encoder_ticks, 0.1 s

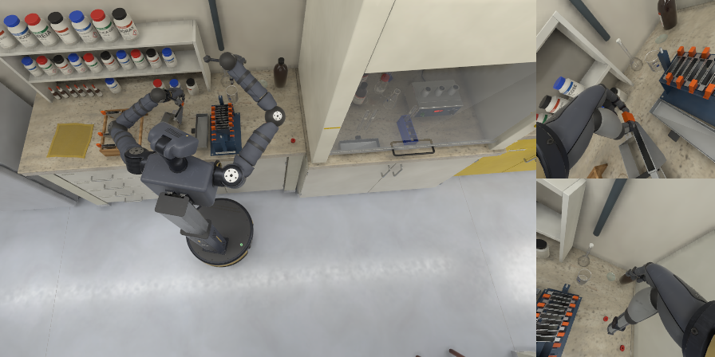R joints 106 28 -70 85 -109 98 -128, 599 -118 478, 0 0 -100, 100 0 0, 96, tips 15 -12 123, 21 106 124, 4 106 125, -13 107 122, -28 104 102. L joints 55 48 -41 122 52 -93 42, 516 195 260, 0 0 -100, -98 20 0, 7, tips 16 -32 125, 15 -63 125, 7 -45 65, -10 -43 57, -22 -41 52. Torso joints 839. Base. Camera -382 -475 1690, 35 7 -93, 18 -98 -1
3259,2371,1257,3018,808,3167,594,96,15,-12,123,21,106,124,4,106,125,-13,107,122,-28,104,102,2672,2590,1578,3432,2642,992,2524,7,16,-32,125,15,-63,125,7,-45,65,-10,-43,57,-22,-41,52,839,0,0,2048

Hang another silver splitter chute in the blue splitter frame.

3259,2371,1257,3018,808,3166,594,96,15,-12,123,21,106,124,4,106,125,-13,107,122,-28,104,102,2703,2507,1545,3425,2678,1002,2448,0,17,-40,123,16,-57,124,7,-45,65,-11,-42,58,-21,-41,53,839,0,0,2048
